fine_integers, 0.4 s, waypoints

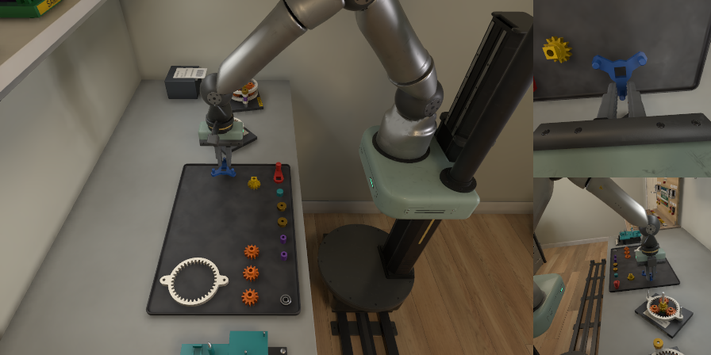R 556 78 43, 0 0 -100, 100 1 0, 13. Base. Camera 441 762 662, 0 -71 -71, -100 0 1
55644,7834,4273,22086,22271,19,1299,0,0,0

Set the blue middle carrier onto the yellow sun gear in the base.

56729,-350,12270,18575,25301,4,30,0,-7,-1
